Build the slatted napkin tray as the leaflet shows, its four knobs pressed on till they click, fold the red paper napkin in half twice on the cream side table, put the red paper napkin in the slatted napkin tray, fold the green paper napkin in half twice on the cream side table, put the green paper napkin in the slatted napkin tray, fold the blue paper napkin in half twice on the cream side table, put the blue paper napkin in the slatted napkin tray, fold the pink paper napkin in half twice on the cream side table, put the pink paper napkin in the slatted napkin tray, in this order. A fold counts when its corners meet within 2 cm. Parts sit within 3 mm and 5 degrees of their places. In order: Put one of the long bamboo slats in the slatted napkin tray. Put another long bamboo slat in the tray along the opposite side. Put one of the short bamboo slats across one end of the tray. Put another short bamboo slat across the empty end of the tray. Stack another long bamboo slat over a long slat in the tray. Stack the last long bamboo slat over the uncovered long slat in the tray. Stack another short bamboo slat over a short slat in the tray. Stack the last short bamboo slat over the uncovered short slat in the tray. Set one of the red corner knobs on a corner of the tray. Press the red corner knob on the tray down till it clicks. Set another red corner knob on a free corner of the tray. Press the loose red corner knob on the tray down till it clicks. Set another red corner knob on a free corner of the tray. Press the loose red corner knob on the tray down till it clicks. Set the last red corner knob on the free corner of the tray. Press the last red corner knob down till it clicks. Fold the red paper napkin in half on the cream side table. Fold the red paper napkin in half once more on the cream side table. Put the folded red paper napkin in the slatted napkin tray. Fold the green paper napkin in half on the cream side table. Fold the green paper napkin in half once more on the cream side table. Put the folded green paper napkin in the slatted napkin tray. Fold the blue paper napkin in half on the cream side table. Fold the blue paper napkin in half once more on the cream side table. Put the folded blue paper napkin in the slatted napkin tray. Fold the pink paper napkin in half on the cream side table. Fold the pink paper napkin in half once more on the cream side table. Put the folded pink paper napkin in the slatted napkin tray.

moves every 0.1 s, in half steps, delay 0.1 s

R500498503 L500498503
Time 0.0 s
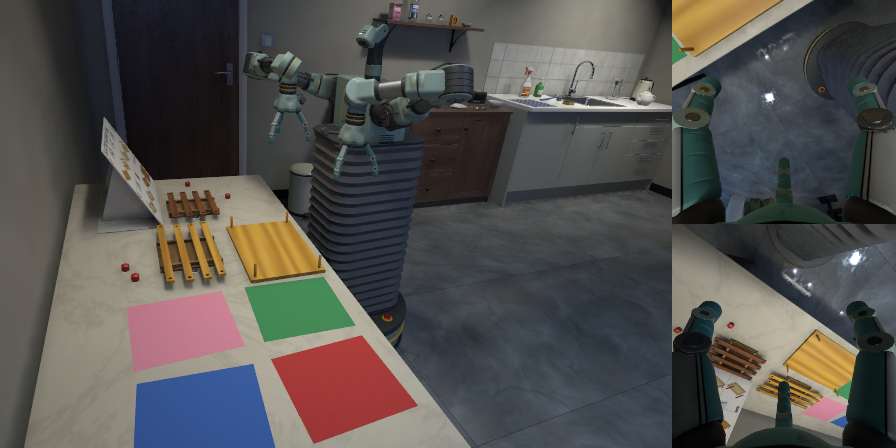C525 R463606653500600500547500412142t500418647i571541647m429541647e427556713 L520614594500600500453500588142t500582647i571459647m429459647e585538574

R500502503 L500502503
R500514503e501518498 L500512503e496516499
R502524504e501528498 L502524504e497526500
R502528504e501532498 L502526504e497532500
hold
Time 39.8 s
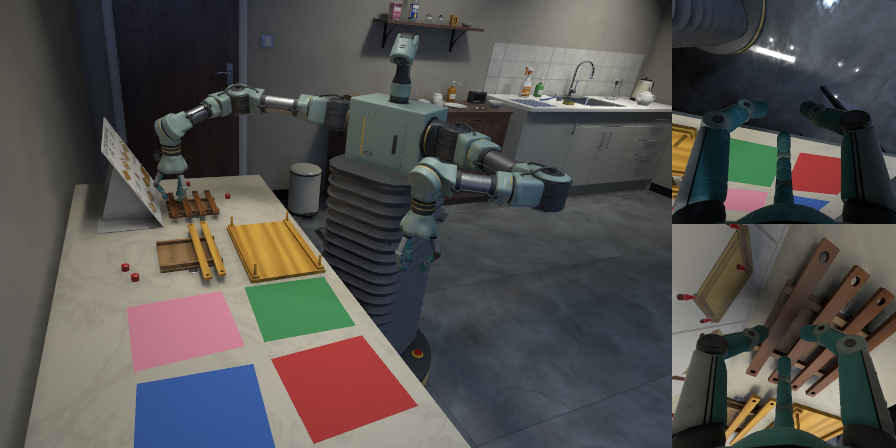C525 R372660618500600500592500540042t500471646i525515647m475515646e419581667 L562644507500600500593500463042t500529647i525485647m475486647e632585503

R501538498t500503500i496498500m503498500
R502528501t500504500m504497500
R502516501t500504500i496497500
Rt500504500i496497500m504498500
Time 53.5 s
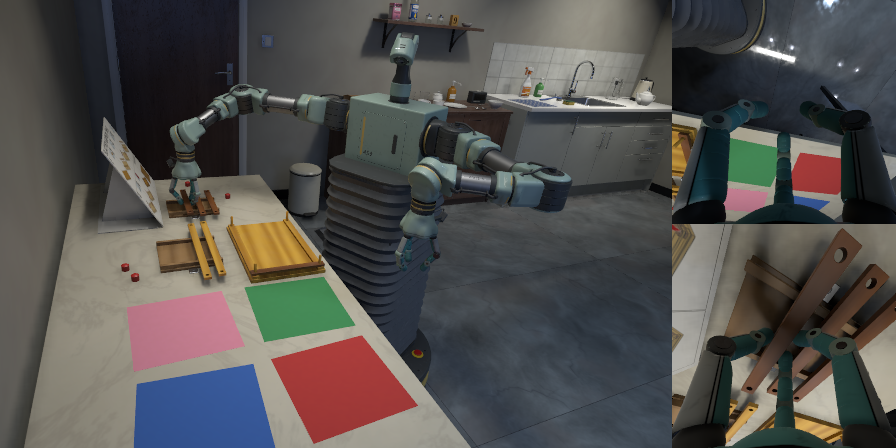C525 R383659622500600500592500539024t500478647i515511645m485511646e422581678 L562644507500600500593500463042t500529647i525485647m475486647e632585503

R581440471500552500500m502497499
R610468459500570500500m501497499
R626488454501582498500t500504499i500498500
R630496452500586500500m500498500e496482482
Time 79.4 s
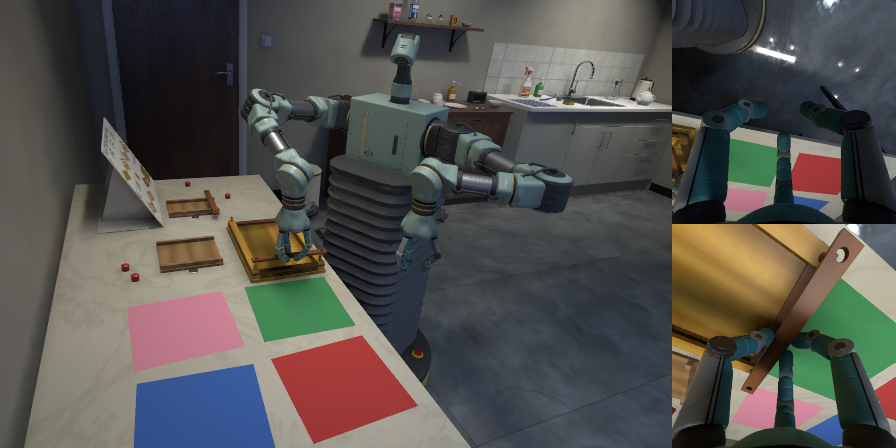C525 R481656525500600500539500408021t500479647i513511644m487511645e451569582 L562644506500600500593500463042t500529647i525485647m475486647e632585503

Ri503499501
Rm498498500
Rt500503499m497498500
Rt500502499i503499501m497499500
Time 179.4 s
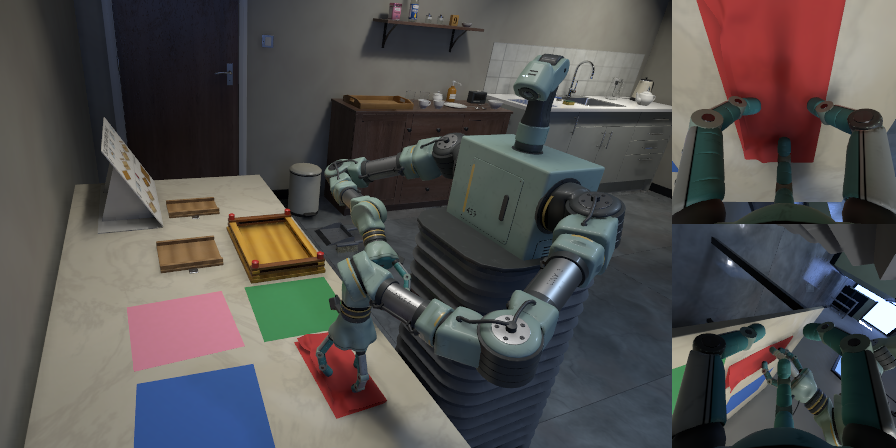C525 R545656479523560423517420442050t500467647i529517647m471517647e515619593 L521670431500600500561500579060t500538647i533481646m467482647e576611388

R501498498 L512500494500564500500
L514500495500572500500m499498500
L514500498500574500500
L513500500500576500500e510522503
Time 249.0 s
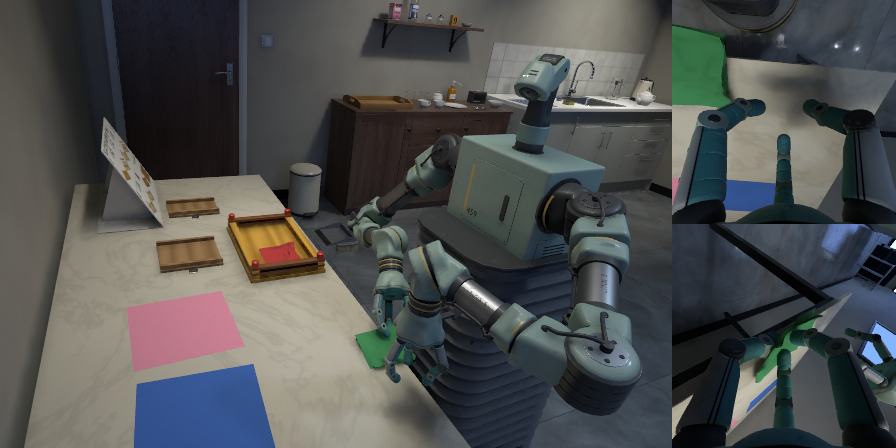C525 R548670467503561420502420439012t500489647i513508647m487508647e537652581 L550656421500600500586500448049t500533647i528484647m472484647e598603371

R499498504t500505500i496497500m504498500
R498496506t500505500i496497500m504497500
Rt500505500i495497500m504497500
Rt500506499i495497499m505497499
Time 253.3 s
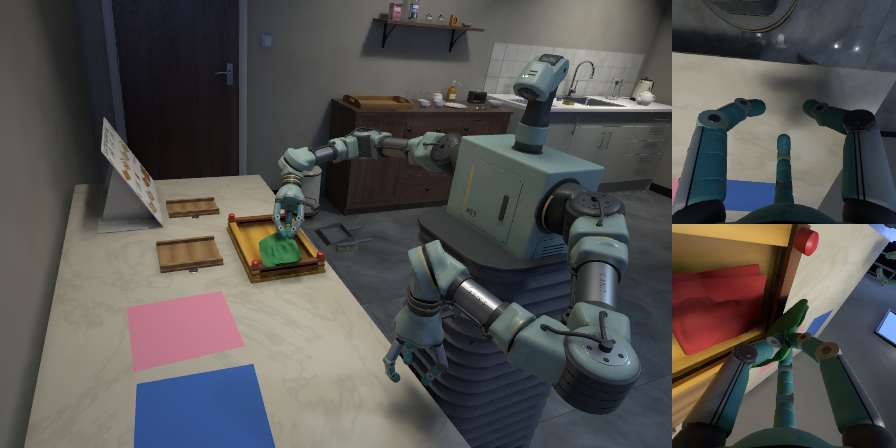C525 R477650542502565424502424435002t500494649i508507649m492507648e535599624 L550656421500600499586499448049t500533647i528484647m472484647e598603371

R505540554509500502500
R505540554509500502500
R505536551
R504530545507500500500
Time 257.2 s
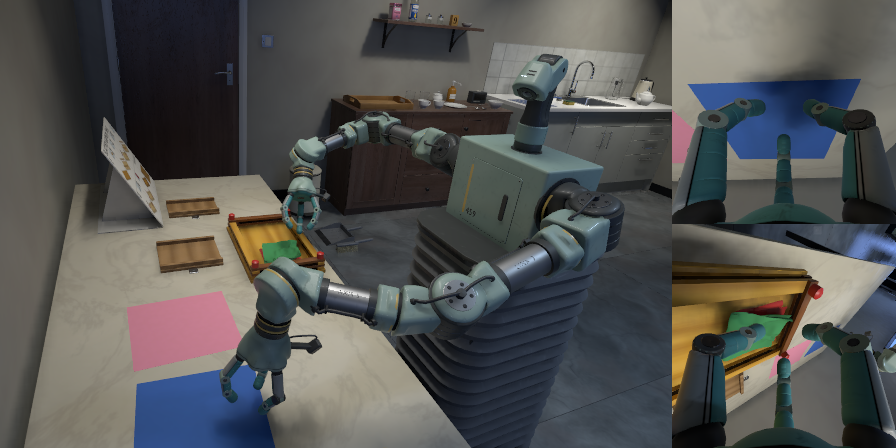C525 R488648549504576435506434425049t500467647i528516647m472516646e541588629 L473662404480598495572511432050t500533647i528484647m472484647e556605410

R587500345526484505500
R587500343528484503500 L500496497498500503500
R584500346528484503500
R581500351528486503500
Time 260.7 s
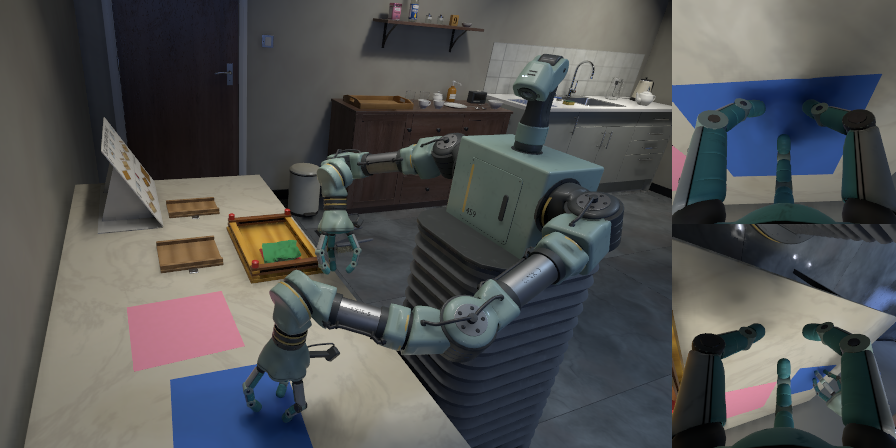C525 R513651505510591459522458412050t500467647i528516647m472516646e515613597 L492670409492600498573504432049t500533647i528483646m472484647e565616401

L576500521506500482500
L561500515503500485500
L537500510t500501500
L518496506
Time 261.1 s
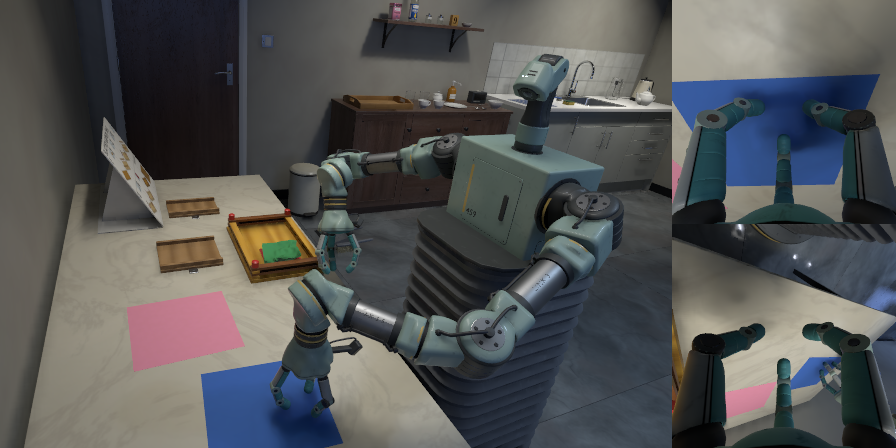C525 R513651505510591459522458412050t500467647i528516647m472516646e515613597 L500670412499600499573500432050t500533647i529484646m472484647e570617397

L504480501501500498500
L495464496
L468460486502504501500
L445468477500508500500t500499500i499500500
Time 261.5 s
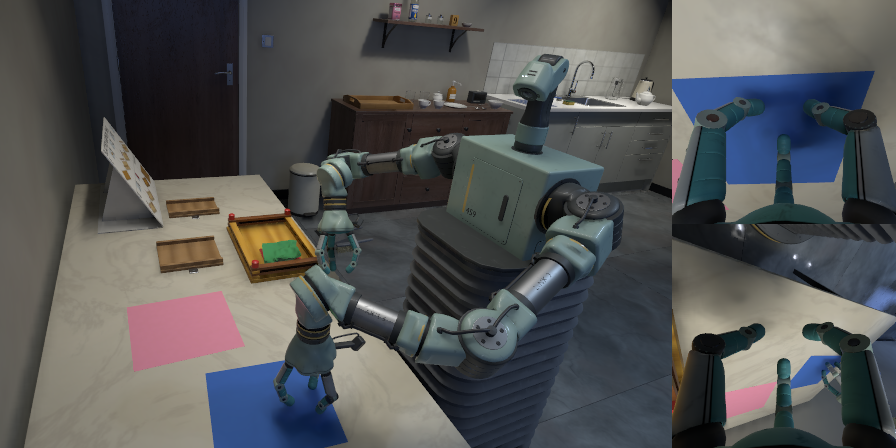C525 R513651505510591459522458412050t500467647i528516647m472516646e515613597 L500666411500600500573500432051t500534647i529483646m472484647e569614397

L432482474500510500500
L439490478500508500500
L462494487
L483496493
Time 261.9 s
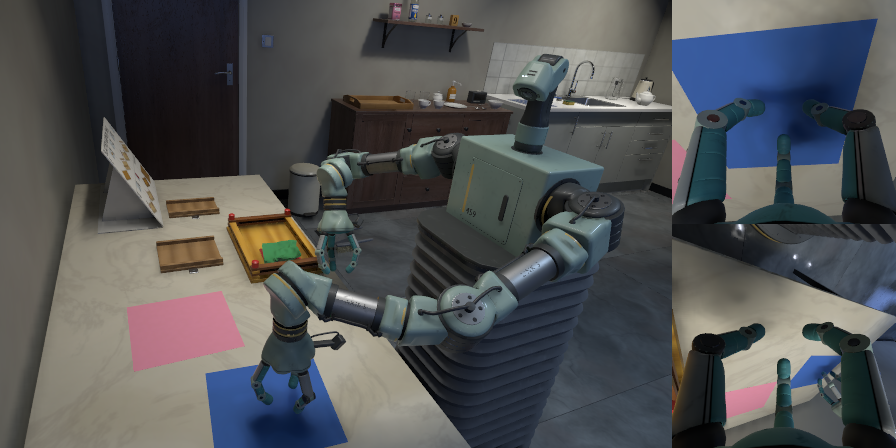C525 R513651505510591459522458412050t500467647i528516647m472516646e515613597 L489664408501600501570500428049t500533647i528483646m472484647e560609406

L500496497499502502500
L504496498
hold
hold
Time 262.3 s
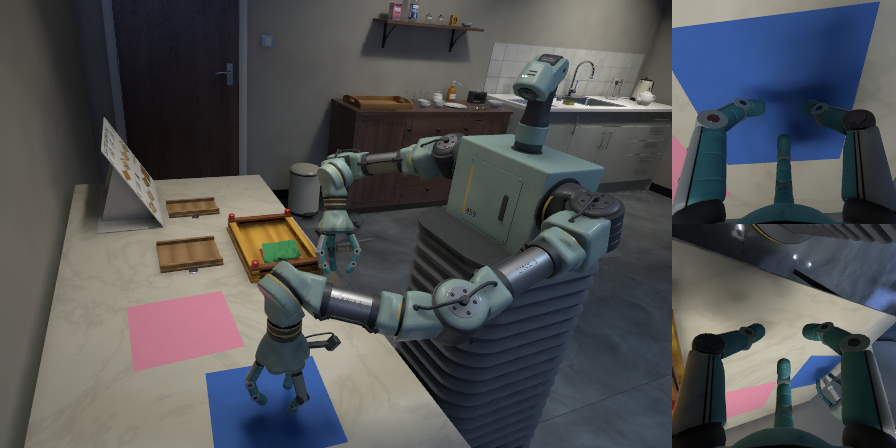C525 R513651505510591459522458412050t500467647i528516647m472516646e515613597 L488664407500600500569500428049t500533647i528483646m472484647e559609406

L506510502
L508524503
L508532503
L506532502
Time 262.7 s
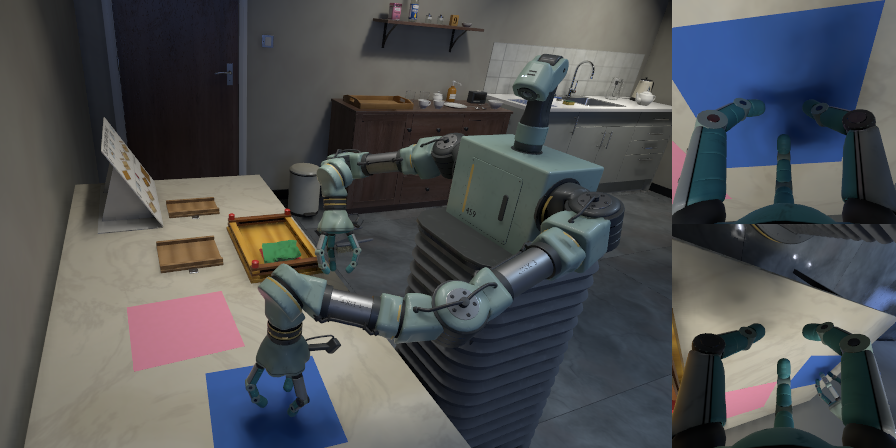C525 R513651505510591459522458412050t500467647i528516647m472516646e515613597 L489667407500600500569500428049t500533647i528483646m472484647e560610406

L504520501
L507510500
L522500507
L541500515500498500500
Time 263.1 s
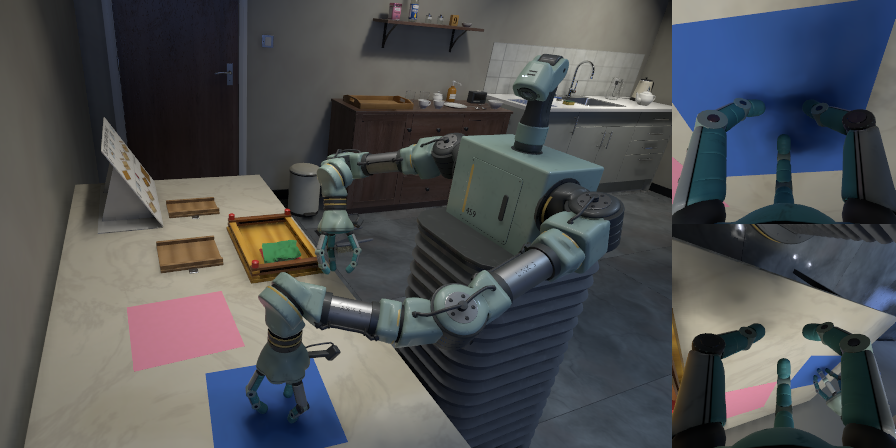C525 R513651505510591459522458412050t500467647i528516647m472516646e515613597 L490670408500600500569500428049t500533647i528483646m472484647e560612406

L565500526500496500500m499500500
L585500536t500501500i501500500
L602500543500496500500
L609500548501496498500i501500501
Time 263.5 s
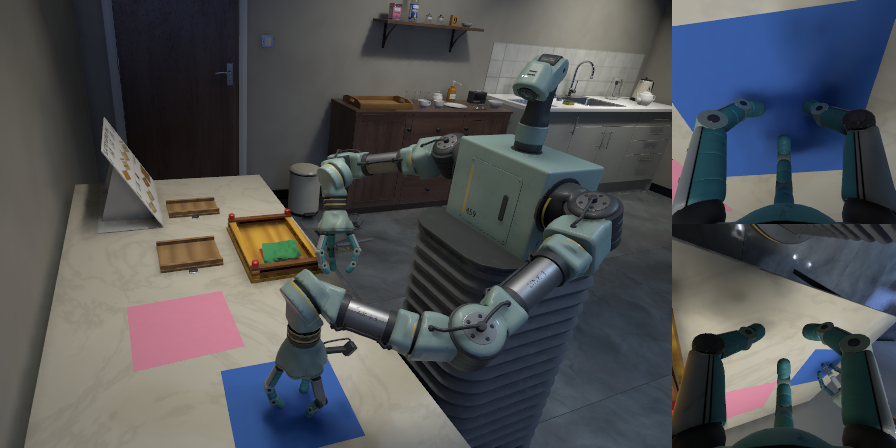C525 R513651505510591459522458412050t500467647i528516647m472516646e515613597 L500670413499600500570500429050t500533647i528484646m471484647e570617397

L608500552501496498500i501500501
L602500561501494498500
L593500573i502500501
L581500585501496498500
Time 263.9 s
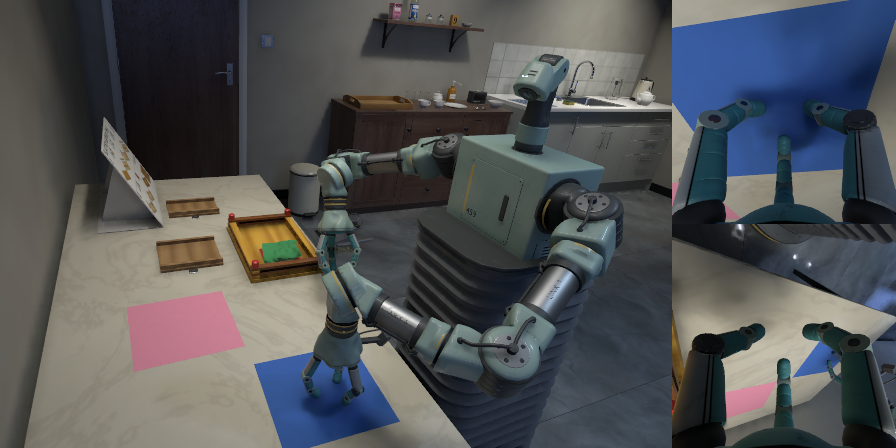C525 R513651505510591459522458412050t500467647i528516647m472516646e515613597 L517670422499600500572500431049t500533647i527484646m471484647e579619389

L569500596501496498500i503499501
L559500601
L553500604501496498500i503499501
L547500602i503499501
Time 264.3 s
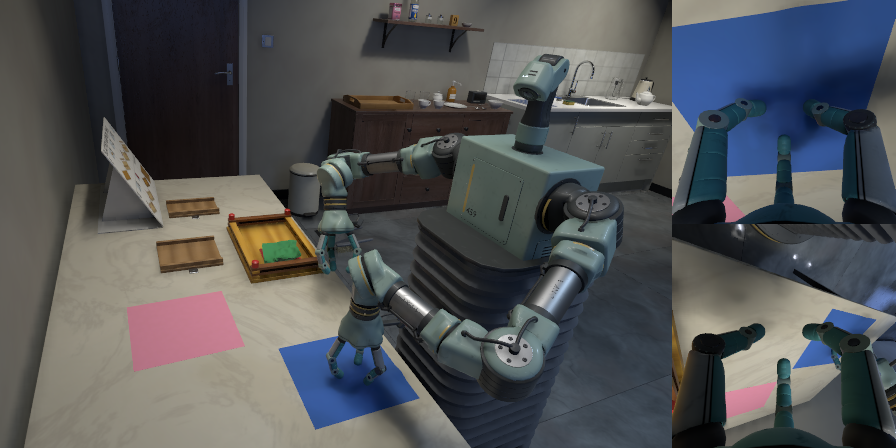C525 R513651505510591459522458412050t500467647i528516647m472516646e515613597 L528670440499600500574500433049t500533647i528484646m471484647e578619390

L536500586i504498501
L527500567500498500500t500499500e473506530
L517500540e485508521
L511496518
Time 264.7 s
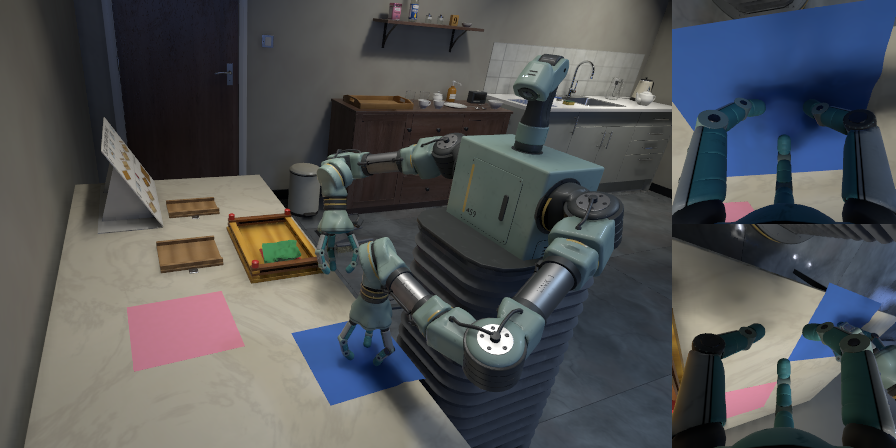C525 R513651505510591459522458412050t500467647i528516647m472516646e515613597 L531670450499600500574501433050t500533646i529484647m471484646e573619394

L506478505
L508458499502502501500t500501500
L523440489514506508500i500499500
R506498499 L545440479530512517500i498501499
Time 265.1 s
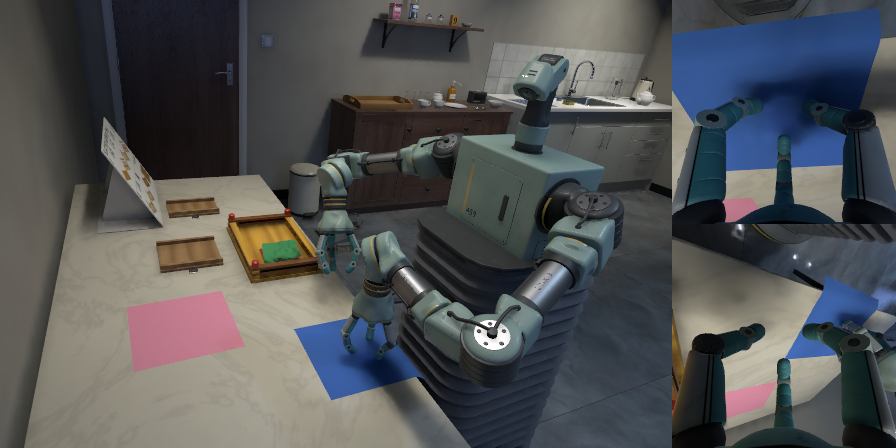C525 R513651505510591459522458412050t500467647i528516647m472516646e515613597 L532665451499600502574502433052t500533647i531482647m471484646e573615392

R520502493491498498500 L575458463546516529500e649560416
R540508483481498496500 L594480453557522540500
R566520472469496492500 L604494447561522545500e750588424
R585528463457496488500 L601500448559522548500e765550435
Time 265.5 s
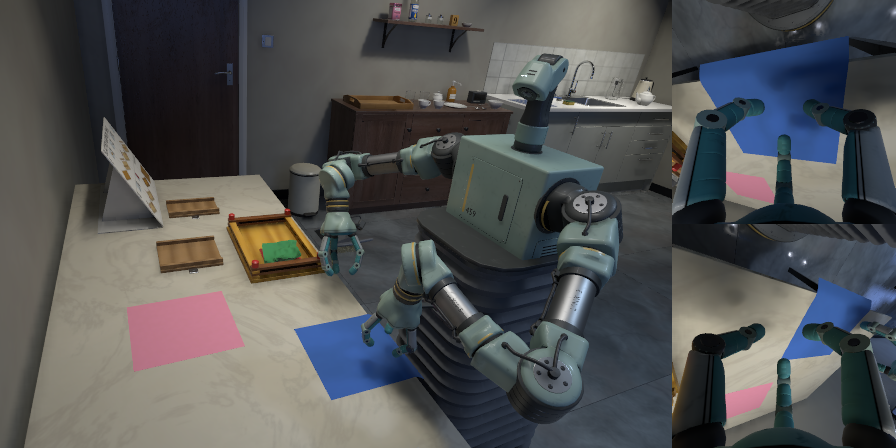C525 R519653502513585450521448417050t500467647i528516647m472516646e518616599 L547660444480591536561540432051t500533647i529483646m471484646e602627379

R597536457452496487500 L593502452554520548500e756506450
R597540457450500488500 L587506457549516548500e739482473
R591546458453504490500 L579512461546510546500
R570560462462516491500 L556534472535494541500
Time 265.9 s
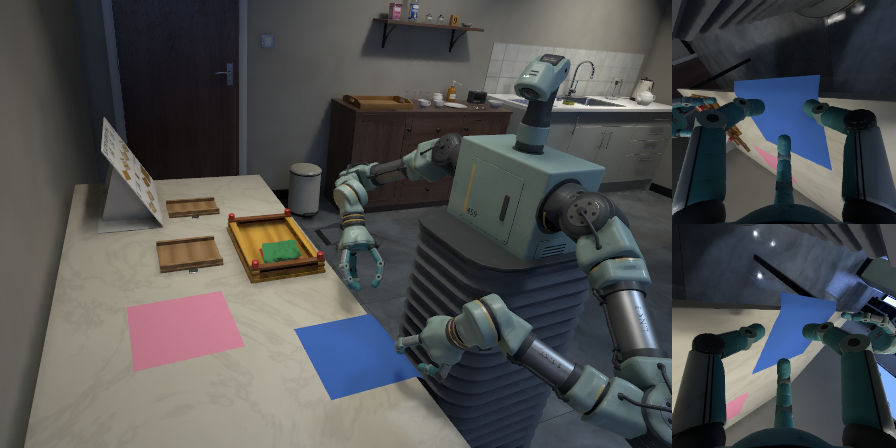C525 R535660494519567428517426435050t500467647i528516647m472516646e531629605 L561661438463570561541572443051t500533647i529483646m471484646e643626372

R548572468474526495500 L533556482523478529500
R524572478487532498500 L511566496513470517500
R508560486493530500500 L500560503506470509500
R502536494497520500500 L496538505502480504500
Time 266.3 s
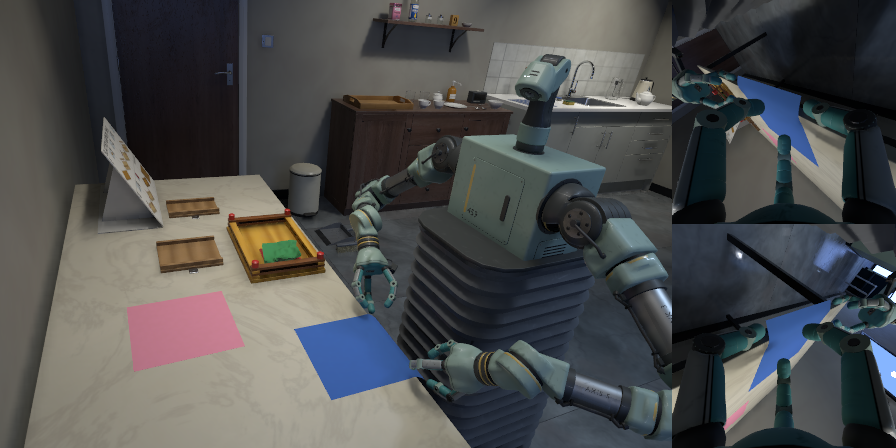C525 R539670490509560421507420440050t500467647i528516647m472516646e545642606 L563670436448560560540580454051t500533647i529483646m471484646e659628377

hold
R500504500 L500504503500496500500
hold
hold
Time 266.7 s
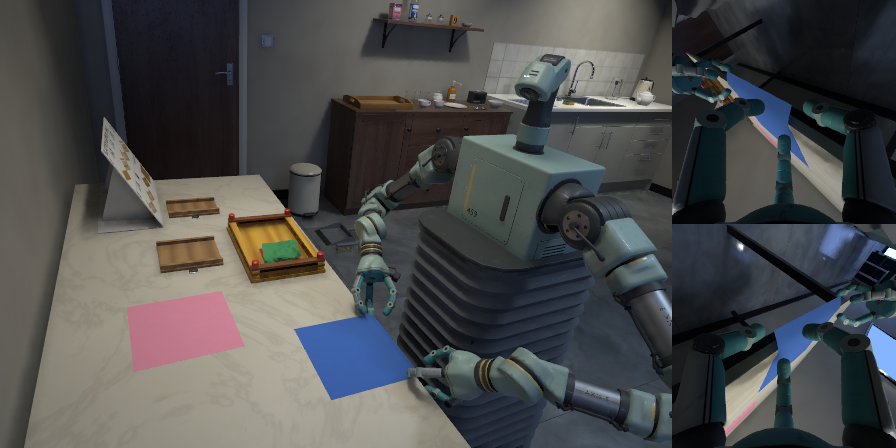C525 R539672489505560420504420440050t500467647i528516647m472516646e548644605 L562672436444560558541580457051t500533647i529483646m471484646e661630379

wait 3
L499500502
R499498502 L496500502
hold
hold
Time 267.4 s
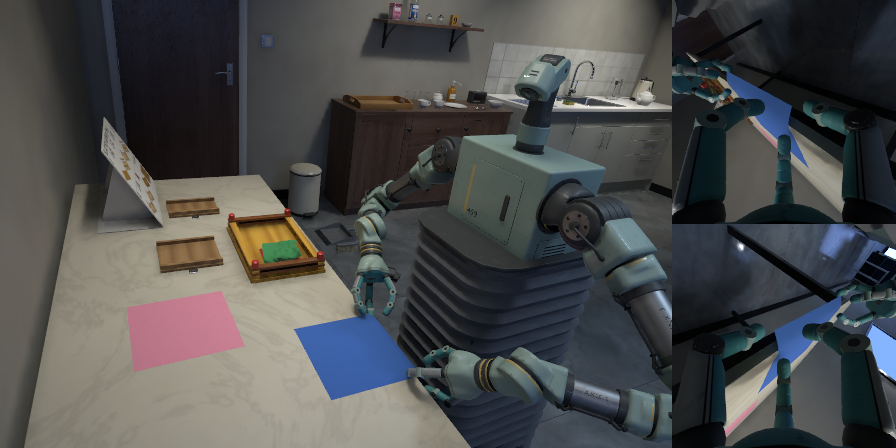C525 R538672490505560420504420440050t500467647i528516647m472516646e548644605 L562673437445560558541580457051t500533647i529483646m471484646e660631379

hold
R504498488 L493496512
R506498475e504528468 L485496524
R511498461e504538454 L477496538
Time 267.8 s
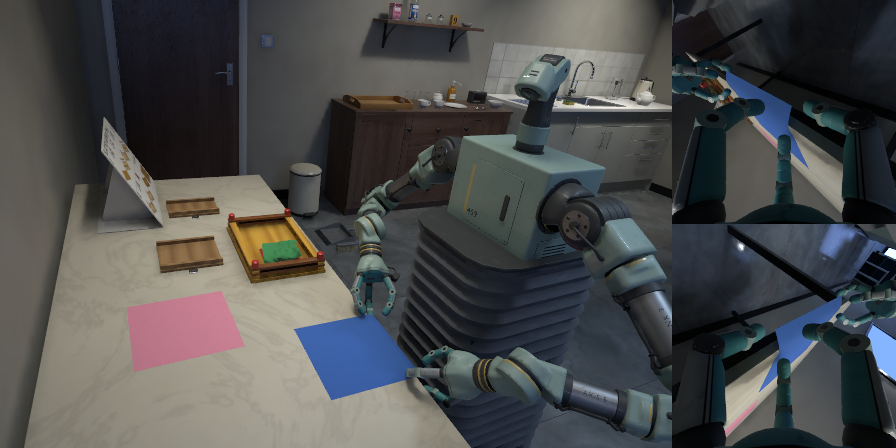C525 R538672489505560420504420440050t500467647i528516647m472516646e548646604 L561673437445560558541580457051t500533647i529483646m471484646e659632380

R515496459t500504500i496498500m503498500e504540451 L479498542t500496500i497502500m504502500
R517496467t500505500m504498500e501528461 L485498537t500495500i496502500
R513494480t500505500i496498500 L494496525t500495500i496502500m504502500
R510494490t500505500i496497500m504498500 L498494516t500495500i496502500m504502500
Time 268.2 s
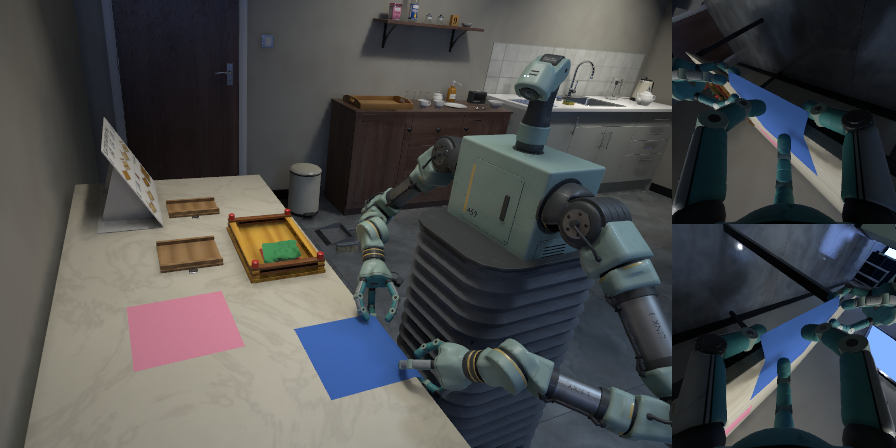C525 R540672482505560420504420440043t500471647i525515647m474515646e548651597 L558673443445560558541580457044t500529646i526485646m474485646e655638383

R508494493t500505500i496497500m504498500 L499494512t500495500i496502500m504502500
R508494493t500505500i496497500m504498500 L500494510t500495500i496502500m504502500
R506494495t500505500i496498500m504498500 L498494509t500495500i496502500m504502500
R506494495t500505500i496498500m504498500 L498492509t500495500i496502500m504502500
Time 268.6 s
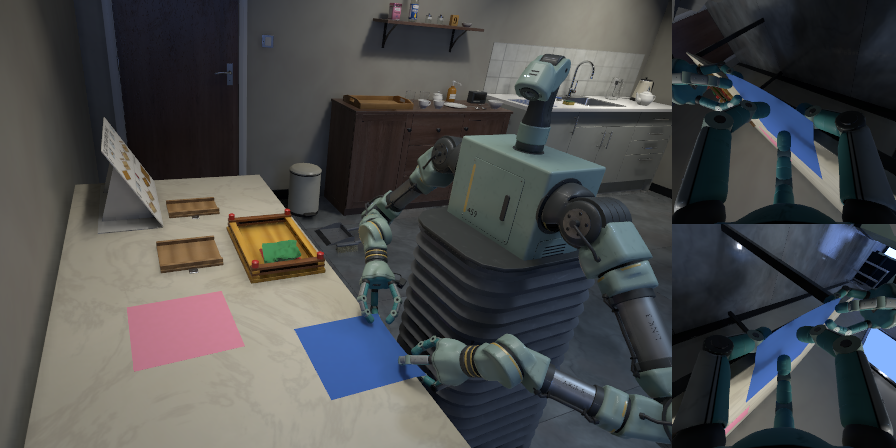C525 R542672481505560420504420440032t500477647i521512647m478513646e548652595 L557672445445560558541580457033t500523646i522487646m478488646e654639383

R505494496t500505500i496498500m504498500 L500492507t500495500i496502500m504502500
R503494500t500505500i496498500m504498500 Lt500495500i496503500m504502500
R502494504t500505500i496498500m504498500 L504494501t500495500i496503500m504503500
R501494506t500505500i496498500m504498500 L504494498t500495500i496503500m504503500
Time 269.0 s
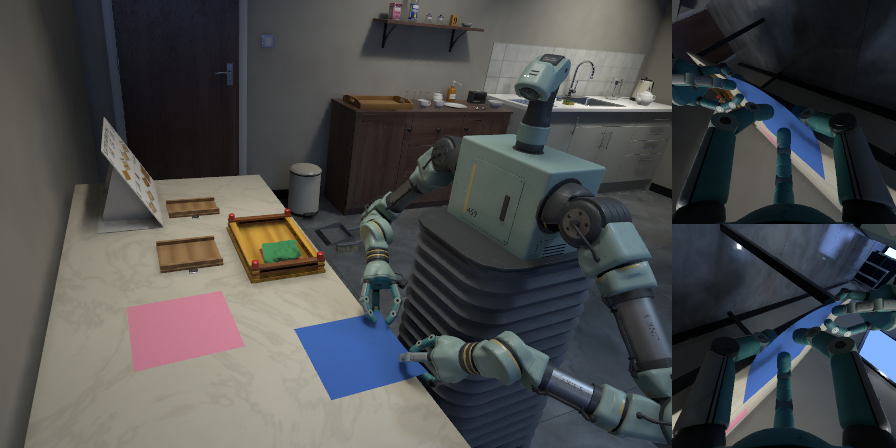C525 R542671480505560420504420440021t500483647i516509647m483510646e548652595 L557671446444560558541580457022t500517646i518490647m483490647e654639383

R498494506t500505500i495497500m504497500 L505494496t500495500i496502500m504503500
R498494506t500505500i495497500m504497500 L502494497t500495500i496502500m504502500
R496494505t500505500i495497500m504497500 L502494497t500495500i496502500m505502500
R498494506t500505500i495497500m504498500 L502494497t500495500i496502500m505502500
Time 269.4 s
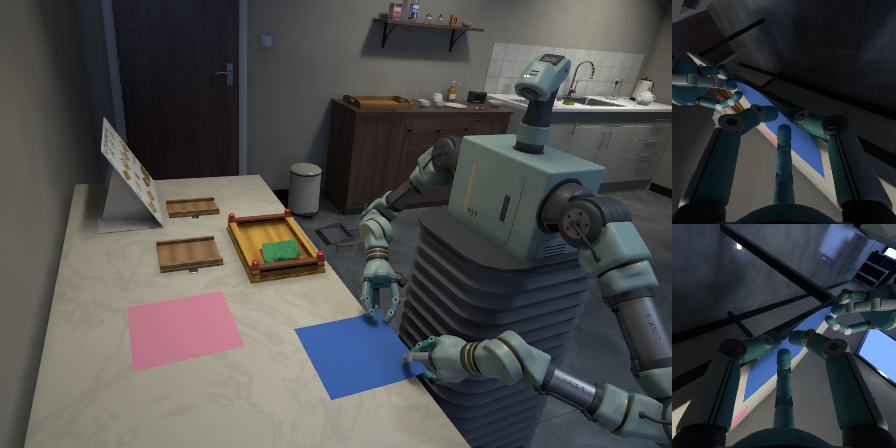C525 R542670481505560420504420440008t500490647i511506647m488507647e548651596 L557671445445560558541580457010t500510647i513493647m488493647e654638383

R499494504t500505500i495497500m504498500 L502494497t500495500i496503500m505503500
Rt500505500i495497500m504498500 Lt500495500i495503500m505503500
Rt500506499i494496499m505497500 L501496498t500495500i495503500m505503500
Rt500507499i493496499m505497500 Lt500494499i495503499m506504499
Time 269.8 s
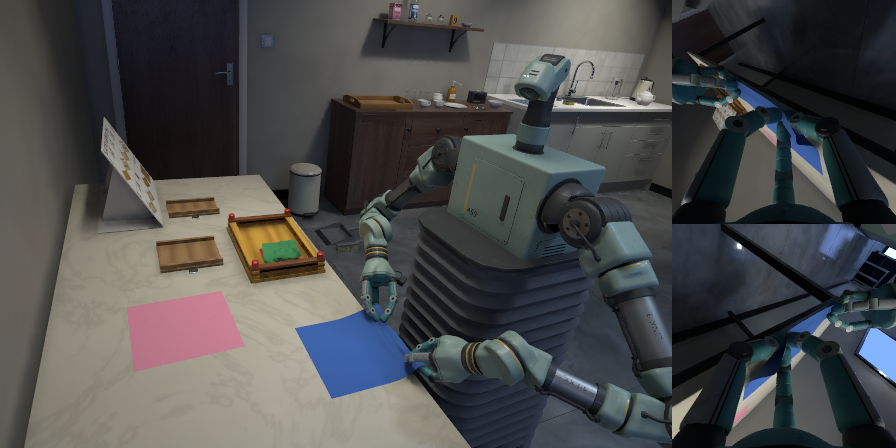C525 R541670482505560420504420440003t500493648i508505648m491505647e547651596 L558670445445560558541580457003t500507648i509495647m491494648e654638382

Rt500503498i497498498m506496499 Lt500493499i494504499m507505499
Rm507496498 Lt500497498i493504499m503503498
Rt500508496i491494495m507496496 Li492505498
Rt500512495i487492493m510494493 Lt500492496i494504496m508505495
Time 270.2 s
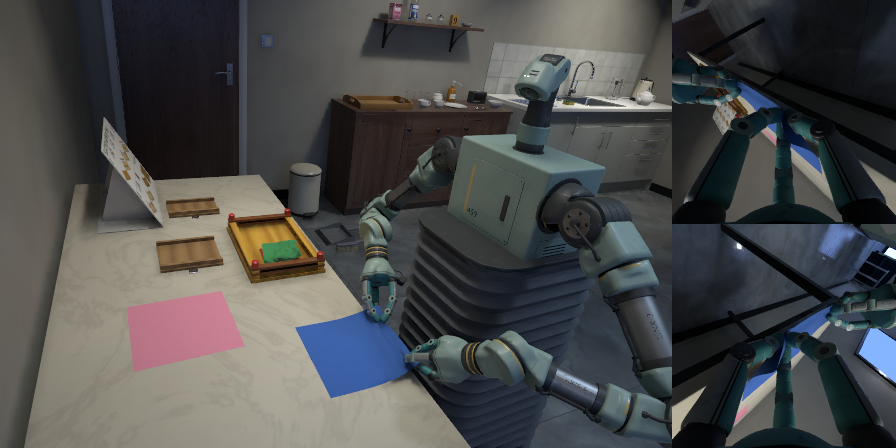C525 R541670482505560420504420440001t500492648i508505649m493504649e547651596 L557670444444560558541580457001t500507649i508496649m492495649e654637382

Lt500488495i490506493m513508493
Lt500487495i489506493
Lm513509493
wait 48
R497486498505500486500 L494486501505500486500
R489474494510502473500 L488474499513500472500
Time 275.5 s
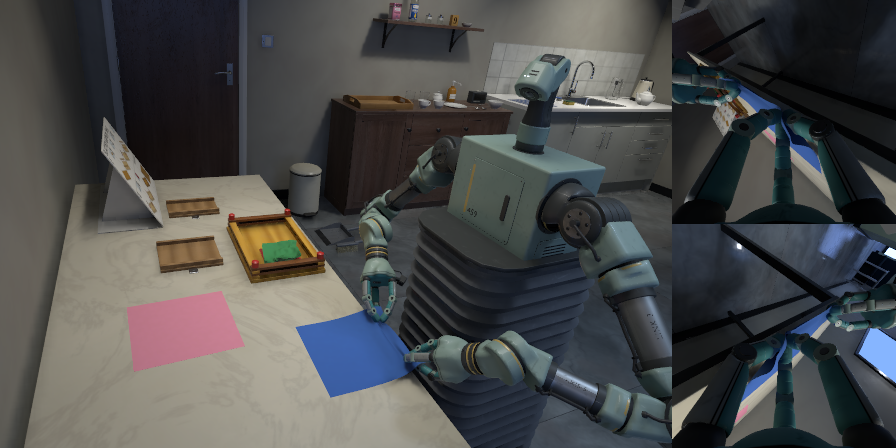C525 R541670482505560420504420440000t500494648i506507649m493506648e547651596 L557670444445560558541580457000t500505649i507494649m492493649e654637382

R482464491515502459500 L481464496520500463500
R478460489516502455500 L478460493524500458500
R477458488515502449500 L473458490529498454500
R472454487513502445500 L470454490531496451500
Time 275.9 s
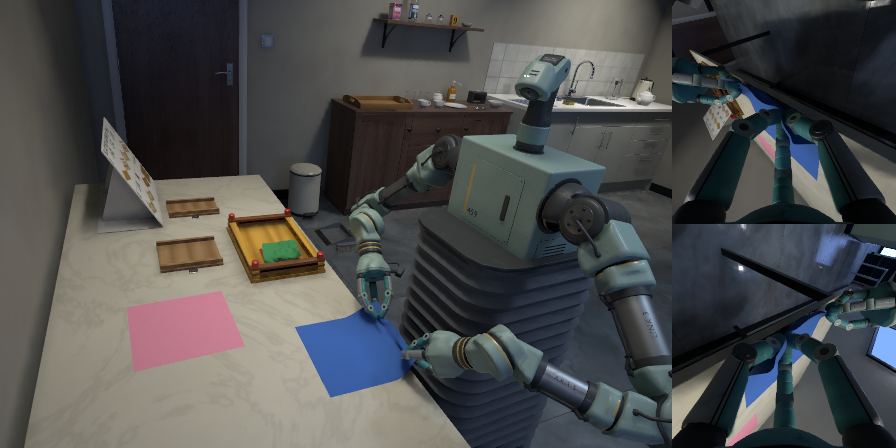C525 R539665480518564425487426434000t500495648i506507649m493506648e534645591 L555665444457563564557574465000t500505649i507494649m492493649e642633376

R465450487514504438500e433456466 L464450488536494447500i490508493
R457448483514508434500e440460463 L457448483540492445500
R450446480514512428500 L450446480543490442500
R445448477514516424500i489490493 L442448477545486439500
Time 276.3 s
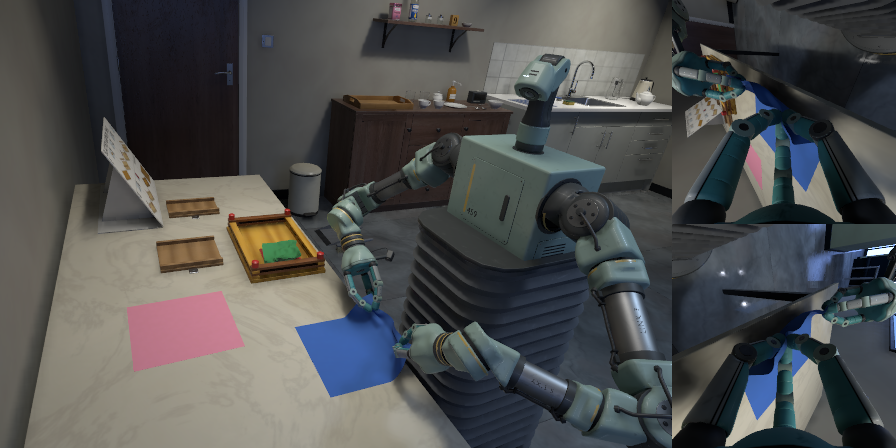C525 R532656477540558429457444429000t500494648i506507649m493506648e524638586 L548656441475558578581556484000t500505649i506494649m492494649e629629373

R441454476515520422500 L439454475546480437500
R439462475517524420500 L435462474549476434500
R436476475518528421500 L434476471546470432500
R435490474520534423500 L433488473543466432500
